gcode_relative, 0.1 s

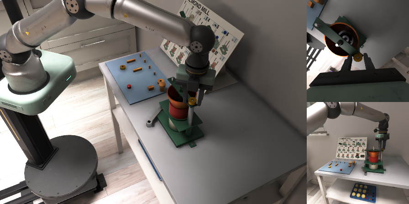R 716 21 203, 0 0 -100, 100 6 0, 35. Camera 821 -591 806, -26 66 -71, 93 36 -1

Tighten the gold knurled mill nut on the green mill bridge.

G91 G1 X0.6 Y-0.1 Z0.8 A0.1 B0.0 C6.6 S35.3
